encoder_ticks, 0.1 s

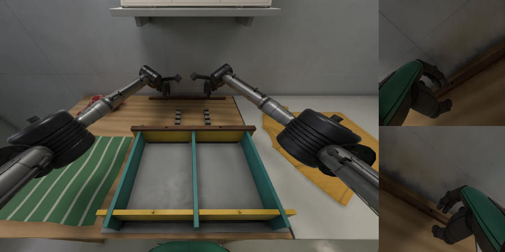R joints 87 12 -65 45 38 -51 39, 802 -97 829, 19 5 -98, 98 -1 19, 32, tips 15 24 124, 24 71 125, 6 71 125, -10 40 66, -22 39 59. L joints 87 15 -66 45 42 -49 35, 803 126 822, 19 -3 -98, -98 1 -19, 32, tips 15 -24 124, 23 -71 126, 6 -71 125, -10 -40 66, -21 -39 59. Torso joints 158. Base. Head 0 31. Camera 193 0 1199, 70 0 -71, 0 -100 0
3043,2182,1307,2558,2484,1471,2487,32,15,24,124,24,71,125,6,71,125,-10,40,66,-22,39,59,3041,2219,1294,2564,2521,1489,2442,32,15,-24,124,23,-71,126,6,-71,125,-10,-40,66,-21,-39,59,158,0,0,2048,2049,2406

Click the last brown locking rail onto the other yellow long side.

3044,2176,1308,2543,2488,1477,2480,32,15,23,124,24,71,125,6,71,125,-10,40,66,-21,39,59,3043,2211,1294,2549,2524,1494,2435,32,15,-24,124,23,-71,126,6,-71,125,-10,-40,66,-21,-39,60,158,3,-1,2049,2048,2405
